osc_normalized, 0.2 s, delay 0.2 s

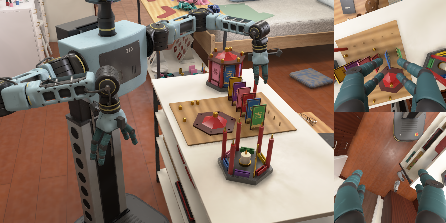R 386 -275 314, 0 0 -100, 0 100 0, 112, tips 19 -66 131, 19 66 131, -19 66 131, -19 -66 131. L 402 545 244, 11 8 -99, 60 -80 0, 28, tips 18 22 131, 19 -22 131, -19 -22 131, -19 22 131. Base. Camera 1118 -829 979, -58 63 -51, 74 68 -1

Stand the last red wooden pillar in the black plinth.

[0.000, 0.000, 0.000, 0.000, 0.000, 0.000, -1.00, 0.000, 0.000, 0.000, 0.000, 0.000, 0.000, 0.000, 0.000, 0.000, 0.000, 0.000, 0.000, -0.167, 0.236, -0.060, 0.004, -0.005, -0.028, 0.50, 0.000, 0.000, 0.000, 0.000, 0.000, 0.000, 0.000, 0.000, 0.000, 0.000, 0.000, 0.000, 0.000, 0.000, 0.000]
